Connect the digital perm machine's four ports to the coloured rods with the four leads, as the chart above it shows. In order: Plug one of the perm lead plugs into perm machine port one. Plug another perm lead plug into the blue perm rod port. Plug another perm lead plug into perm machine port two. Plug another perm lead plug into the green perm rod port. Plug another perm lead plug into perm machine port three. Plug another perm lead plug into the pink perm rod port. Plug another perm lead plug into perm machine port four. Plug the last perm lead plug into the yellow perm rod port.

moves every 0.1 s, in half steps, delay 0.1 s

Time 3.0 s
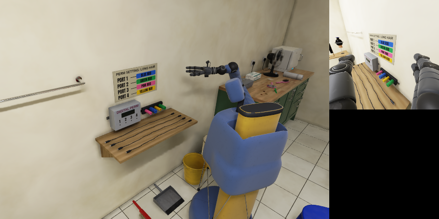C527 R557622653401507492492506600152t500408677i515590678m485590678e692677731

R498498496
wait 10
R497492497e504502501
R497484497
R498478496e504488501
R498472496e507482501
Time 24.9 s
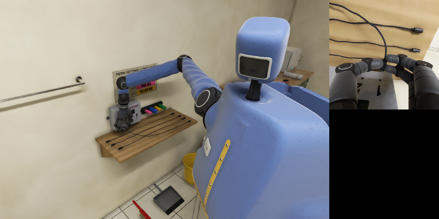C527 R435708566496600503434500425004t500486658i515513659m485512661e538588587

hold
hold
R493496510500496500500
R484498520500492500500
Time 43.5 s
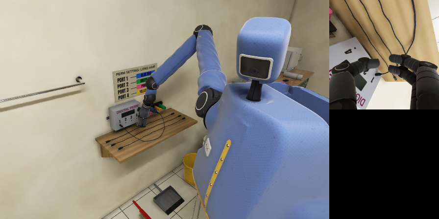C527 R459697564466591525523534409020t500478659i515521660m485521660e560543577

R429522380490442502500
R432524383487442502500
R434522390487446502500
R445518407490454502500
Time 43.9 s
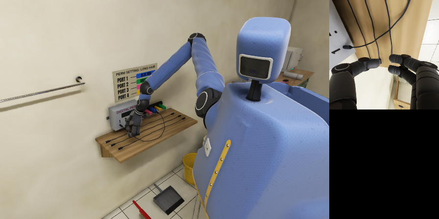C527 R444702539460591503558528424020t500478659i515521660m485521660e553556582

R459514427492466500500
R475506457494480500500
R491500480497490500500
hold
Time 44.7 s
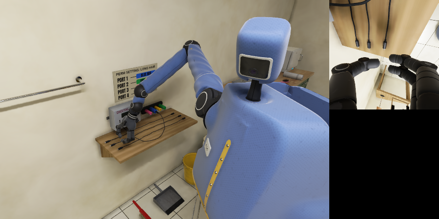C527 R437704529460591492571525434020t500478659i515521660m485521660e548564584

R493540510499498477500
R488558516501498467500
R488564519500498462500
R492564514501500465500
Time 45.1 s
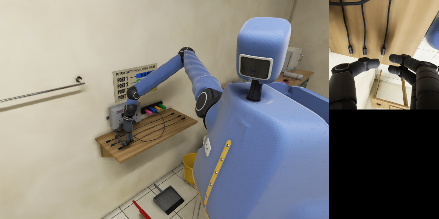C527 R435716532480597491576510436020t500478659i515521660m485521660e537582586

R496560510502500472500
R499548504502500483500
R501534499
R503518500
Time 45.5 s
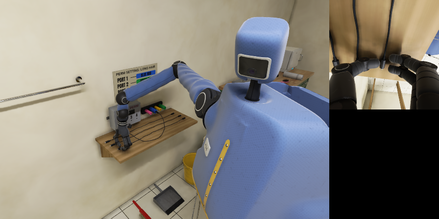C527 R435727534493599491577499436020t500478659i515521660m485521660e530599586

R504506498
hold
Ri500501502
hold
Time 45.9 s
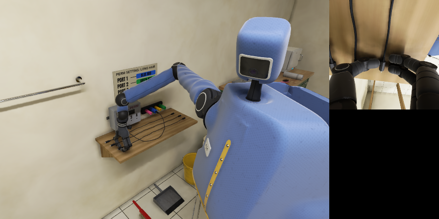C527 R435728533493599491577500436019t500478658i515520659m485521660e530600586

Rt500499500i500502502
Rt500501500i500501502m500499500
Rt500504500i500497501m500495500
hold
Rt500504500m500495500
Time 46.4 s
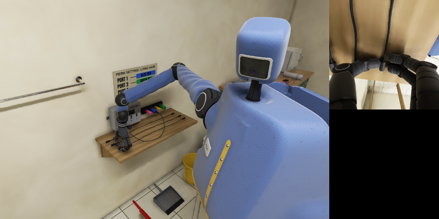C527 R435728533493599492576500436014t500481658i515518658m485518660e530601586

Rt500503500i500497501m500495500
Rt500503501i500497502
R501500499m500495501
Rt500498500i500497502m500501500
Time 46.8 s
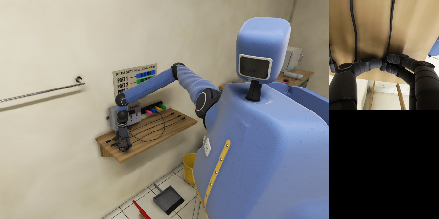C527 R435728534493599492576500436008t500484659i515515659m485514660e530601586

Rt500503498i500498500m500496498
Rt500509494i500494497m500492495
Rt500515491i500490495m500488493
Rt500514492m500488494
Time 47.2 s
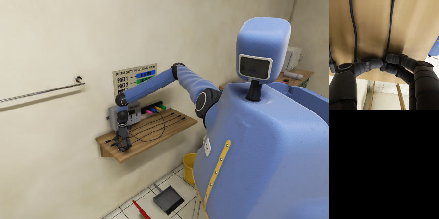C527 R435728533493599491576500436005t500485657i515513658m485512659e530601586

hold
hold
hold
R501490499m500488494
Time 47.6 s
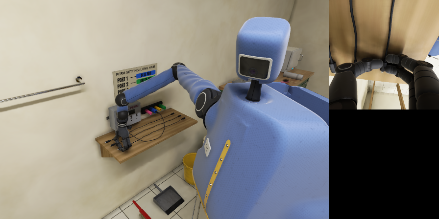C527 R435728533493599491577500436004t500486657i515513658m485512659e530601586

R501478501500502500500
R504464510499510499500t500512494i500492497m500489495
R506456520496522499500t500509495i500493498m500491496
R509446531493536496500
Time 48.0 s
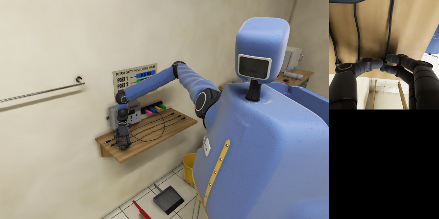C527 R435722536493599491571498430004t500486658i515513659m485512660e532595586

R512434542491546495500t500511494i500492496m500489495
R513426551489554495500t500513493i500490495m500488494
R514426552489556495500t500514491i500489494m500487493
R515434553487556493500
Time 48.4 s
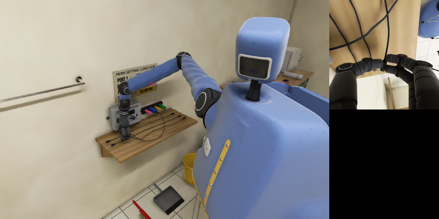C527 R437708546493599486540490409004t500486658i515513659m485512660e539578586

R515446551487556496500t500514491
R517462552486558498500
R521476550487558499500
R521490548487558499500
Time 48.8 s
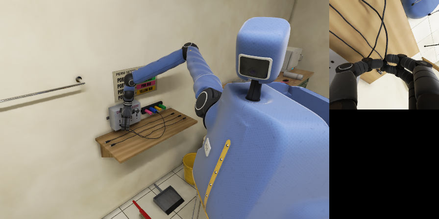C527 R440700557488597481499480402004t500486658i515513659m485512660e548565585

R522504546487556502500
R522514546486556503500
R524520545487556505500
R521524539490552504500
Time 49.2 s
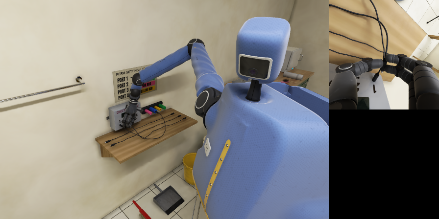C527 R444703567479595478459471413004t500486658i515513659m485512660e557561584

R518520534492544503500
R511514527494530503500
R502510521497520503500
R495506517497510503500t500512493i500491496m500488494
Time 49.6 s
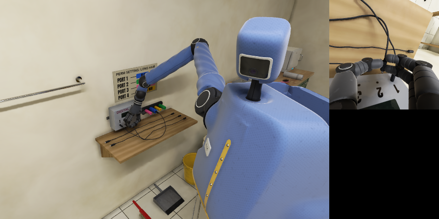C527 R446707573472594479440466428004t500486658i515513659m485512660e560560584

R490504516t500510494i500493496m500490495
R492502512
hold
R501496499
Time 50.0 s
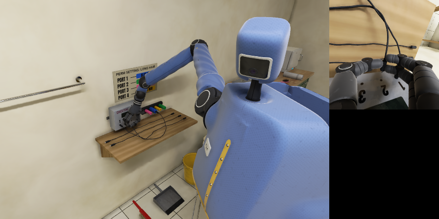C527 R444708576471593479439465429004t500486658i515513659m485512660e559562584

hold
hold
hold
R489496512503496500500
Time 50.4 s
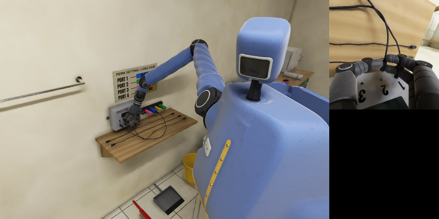C527 R444708576471593479439465429004t500486658i515513659m485512660e559562584

R479494522504492501500
R478496520
R483496515501496501500
R490496510
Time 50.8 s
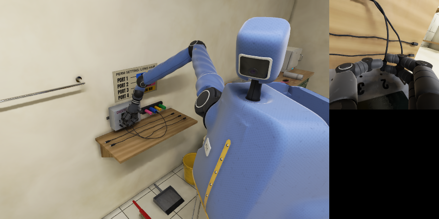C527 R440708580472594479443466425004t500486658i515513659m485512660e556564585

R493496507
R492494509t500511493i500492496m500490495
R490494510t500513492i500491495m500488494
R489496512t500514491i500490495m500487493
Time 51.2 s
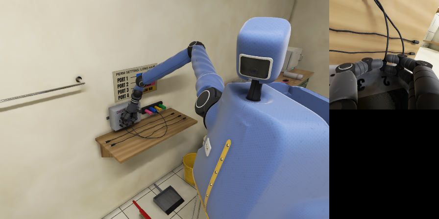C527 R438708582472594479443466425004t500486659i515513659m485512660e555566585

R488496513t500515491i500489495
R488494513
hold
hold
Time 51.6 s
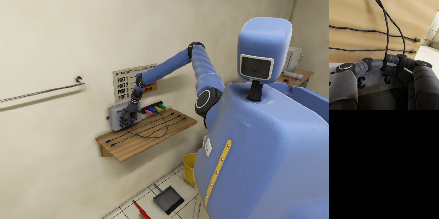C527 R438708583470594481443467425004t500486659i515512659m485512660e555566585

hold
R497496503
R501496499
R504496496
R503496494
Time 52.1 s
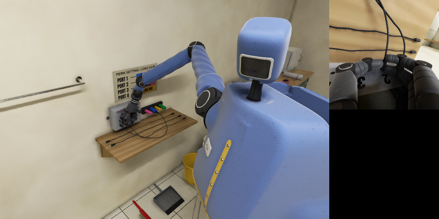C527 R438708583470594481443467425004t500486659i515512659m485512660e556565585

R503496494
Rt500514492i500491496m500488494
Rt500515491i500490495m500486493
hold
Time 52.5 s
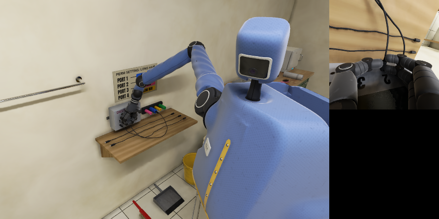C527 R438708583470594481443466425003t500486659i515512659m485512660e556565585

Rm500487493
Rt500510493i500494497m500492495
Rt500500498i500502499m500501498
R504498496t500493500i500508501m500508500
Rt500492500i500509501m500509500
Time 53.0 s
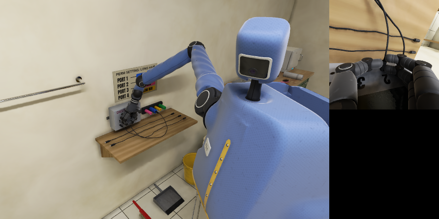C527 R438708582470593480443466425005t500485659i515513659m485513660e556565585

Rt500492501i500508502m500509501
Rt500497500i500504501m500504500
Ri500501500m500501500
R504494498
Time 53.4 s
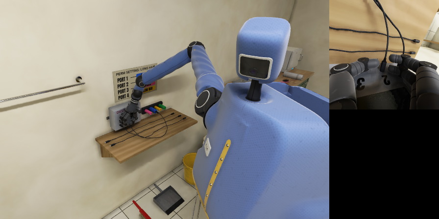C527 R438708582471594480443466425021t500477659i515521660m485521660e555565585

R511478500t500501500
R523458499500502500500
R547448506504508498500
R571448515510518498500
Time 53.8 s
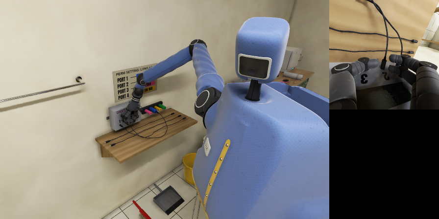C527 R443702583471594482441468426020t500478659i515521660m485521660e561559583

R593460533517532500500
R610476547523544499500
R619486555525552499500
R616488558527554501500e560458474
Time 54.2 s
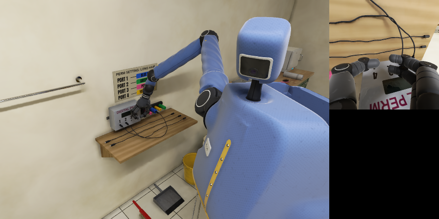C527 R464696593469595505421478443020t500478659i515521660m485521660e576544577

R616490558527552498500e549468478
R619494558524552498500e535472481
R617496559520554497500e522476485
R619498561517554497500
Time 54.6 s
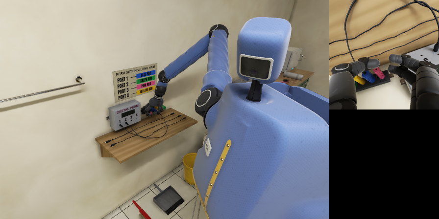C527 R490695607478592532404485475020t500478659i515521660m485521660e586537572

R616504561514552497500
R616508561511552497500
R616512561506552497500
R616516564501552499500
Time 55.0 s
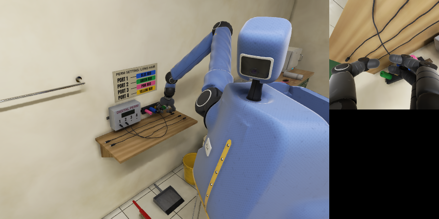C527 R515697620493590544402487512020t500478659i515521660m485521660e589533570

R616518564499552499500
R615518562497552500500
R609518560497550500500
R599518553497544500500e505528513
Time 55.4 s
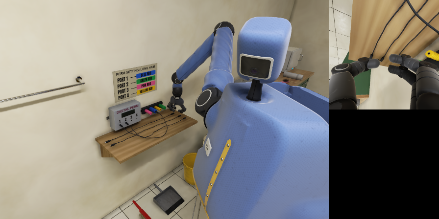C527 R539702634509591541413487547020t500478659i515521660m485521660e592535570

R579514542497534500500e505528513
R554506530499524499500
R527500515
R507498501499504499500
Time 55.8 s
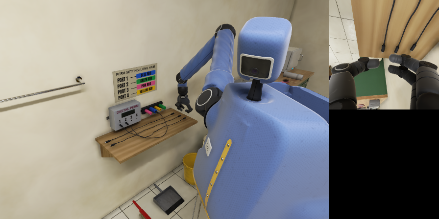C527 R552704641516591537423488562020t500478659i515521660m485521660e594537570

R500496497
hold
hold
R499498499
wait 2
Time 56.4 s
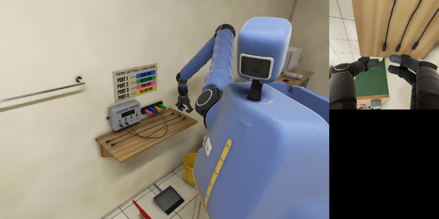C527 R552704641517591537423489563020t500478659i515521660m485521660e593537571

hold
R497498497
hold
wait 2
R499514504492500503500
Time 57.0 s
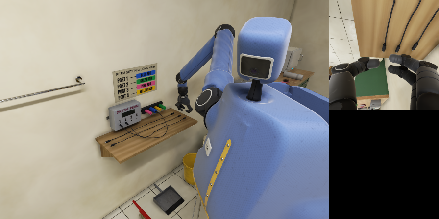C527 R552704641517591537423489563020t500478659i515521660m485521660e593538571

R497534509479498508500
R498556514468498511500
R499566516464498512500
R498562514471498511500
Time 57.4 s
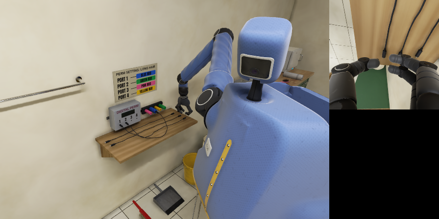C527 R551716644510598518423497564020t500478659i515521660m485521660e592546575

R499550507482498508500
R504538496490502504500
R508528488497504503500
R510522490500506500500
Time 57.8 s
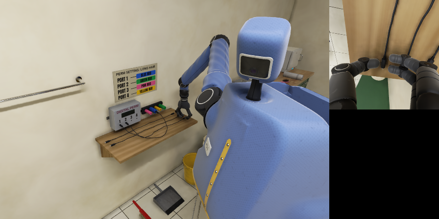C527 R552725644507599508424500565020t500478659i515521660m485521660e590554578

R507518493
R503510497500504500500
hold
hold
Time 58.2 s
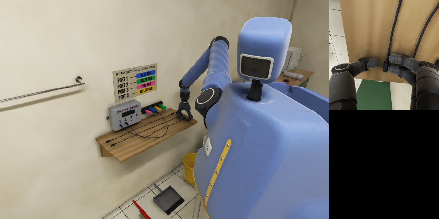C527 R553728643507599508425500567020t500478659i515520659m485521660e590555579

Rt500504500i500497502m500496500
Rm500495500
Rt500504500i500496501m500495500
Rt500504500i500496501m500495500
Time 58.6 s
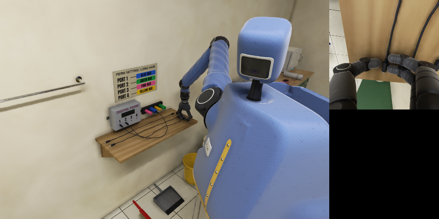C527 R553728643507599508426500567012t500482659i515517659m485517660e590555579

Ri500496501m500495500
Rt500503500i500497501m500495500
Rt500498500i500496501m500500499
Rm500501499
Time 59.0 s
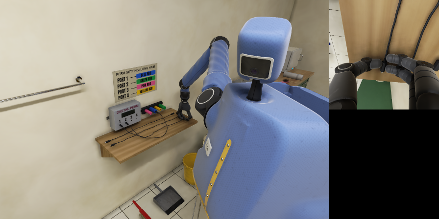C527 R553728643507599508426500567007t500484659i515514659m485514661e590555579

Ri500496501
Ri500496501
Ri500496501
Ri500496501
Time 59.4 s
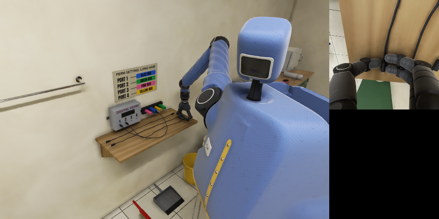C527 R553728643507599508426500567008t500482659i515510659m485515660e590555579

Rt500504499i500499500m500498499
Rt500510496i500496498m500493497
Rt500515492i500492495m500489495
Rt500515491i500490494m500488494
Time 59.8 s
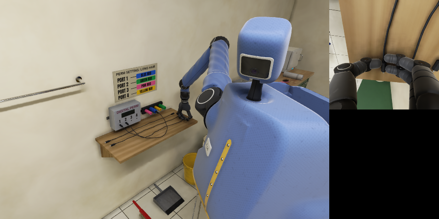C527 R553728643507599508426500567004t500484658i515509659m485514659e590555579

Rm500488494
Ri500489495
hold
hold
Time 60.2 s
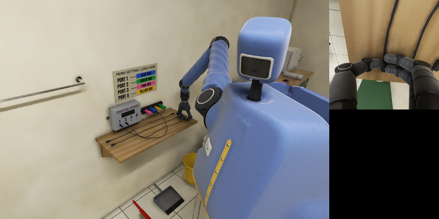C527 R553728643507599508426500567003t500485657i515509659m485513659e590555579

R500498497501498499500
R497486497501496499500
R494472497500494500500
R486462498500482500500t500513493m500489495
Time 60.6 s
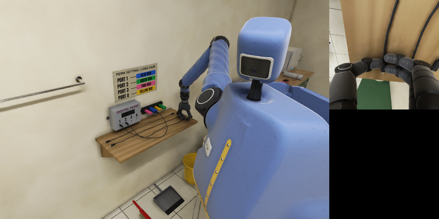C527 R552725643507599508424500565003t500485658i515509660m485513659e591553578

R479460496500470500500t500510495i500492496m500492496
R467452499499456499500
R460444501497446500500t500512494i500490495m500490496
R456442500497440500500t500513493i500489494m500489495
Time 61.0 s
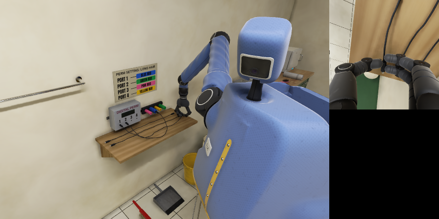C527 R546716644504599509408500539003t500485658i515509660m485513660e588546576

R455444498497438500500t500515492i500487493m500488494
R455454498497436500500t500515491m500487493
R455464498497436500500
R457476495497438500500
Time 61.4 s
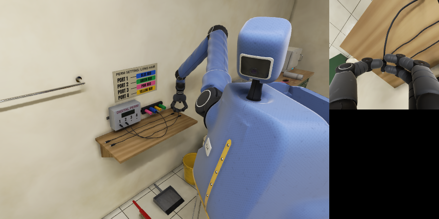C527 R537706644500600508400501493003t500486659i515509660m485513660e582538573

R460486495499438501500
R462496494497438500500
R462502494499438499500
R464508494499442499500
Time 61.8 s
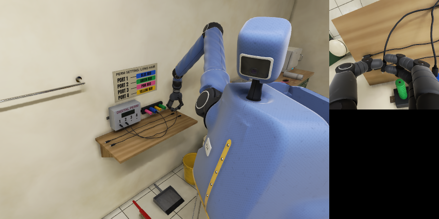C527 R528706643498600506414501449003t500486659i515509660m485513660e573535573

R467508497500448500500
R472506501499460501500
R476502505499474501500
R480500509500486500500t500514492i500488493m500488494
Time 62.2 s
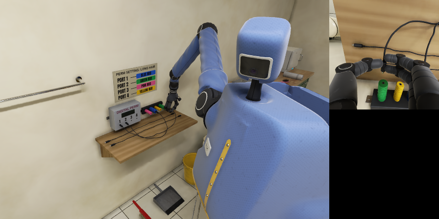C527 R522707643496600504433500426003t500486659i515509660m485513660e567537575

R483500512t500511494i500490495m500490495
R490498507
hold
hold
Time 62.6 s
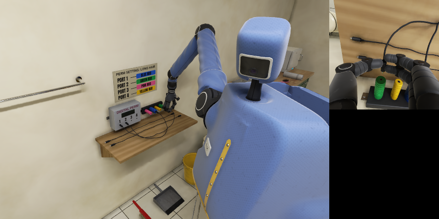C527 R519708645496600504435500424003t500485659i515510661m485513660e565538575

hold
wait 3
R501498499
hold
hold
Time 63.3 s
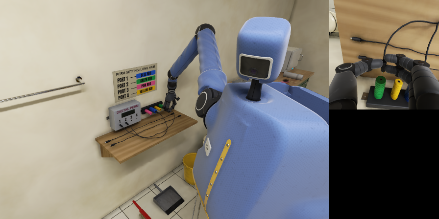C527 R519708645496600504435500424003t500485659i515510661m485513660e565538575

hold
R492496509500506500500
R479496519499512501500
R479496519497510500500
R486496512
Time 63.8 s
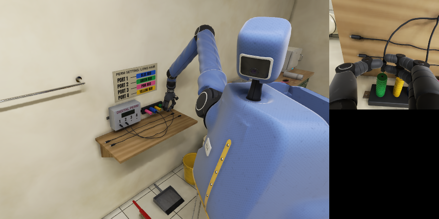C527 R516708648496600503430499428003t500485659i515510661m485513660e564541577

R490498507
R492496506
R492496509503500500500
R490496510t500513492i500489493m500489494
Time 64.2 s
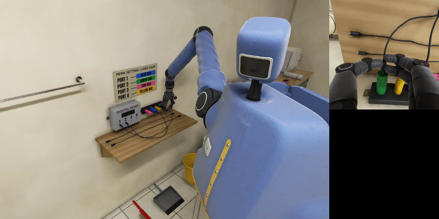C527 R515708650497600503430500429003t500485659i515509661m485513660e562542577

R488496513t500514491i500488493m500488493
R488496513t500516490i500487492m500486493
R488496510
hold
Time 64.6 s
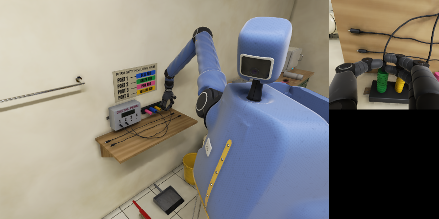C527 R514708651497600504430500429003t500485659i515508660m485513661e561543578

hold
R499498501
R503498497
R506498494
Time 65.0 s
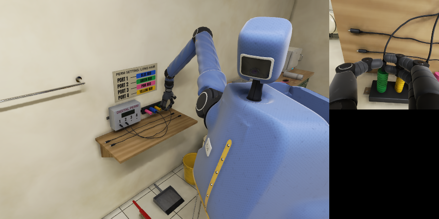C527 R514708651496600504430500429002t500485659i515508660m485513661e562542577

R506496494
R506496494
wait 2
Rt500514491i500489493m500488493
Rt500506495i500498496m500496496
